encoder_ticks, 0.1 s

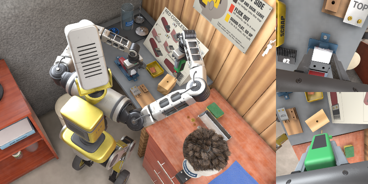R joints 132 39 -121 85 -58 92 -27, 473 -233 280, -1 0 -100, 90 -43 0, 42. L joints 97 17 -111 94 96 -71 -40, 434 36 49, 0 0 -100, -91 41 0, 41. Torso joints 363. Base. Camera -422 -445 1383, 47 24 -85, 52 -85 5
3552,2491,672,3020,1384,3090,1745,42,3157,2245,791,3113,3142,1236,1591,41,363,0,0,2048

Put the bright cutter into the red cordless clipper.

3553,2491,672,3019,1385,3091,1745,32,3157,2245,791,3113,3142,1236,1591,56,363,0,0,2048
